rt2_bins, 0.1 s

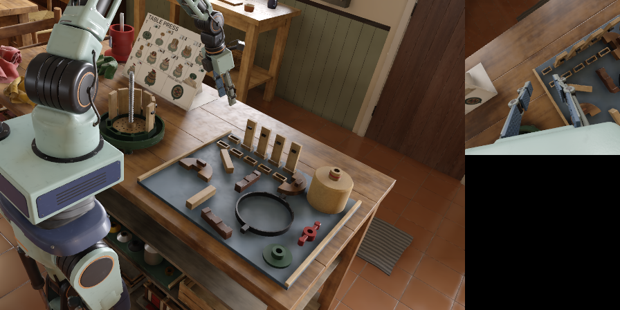R 650 44 205, 36 -11 -93, -29 -96 0, 54. Base. Camera -375 -702 830, 69 45 -56, 63 -77 15

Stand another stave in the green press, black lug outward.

0 131 108 124 128 128 142 156 128 128 128
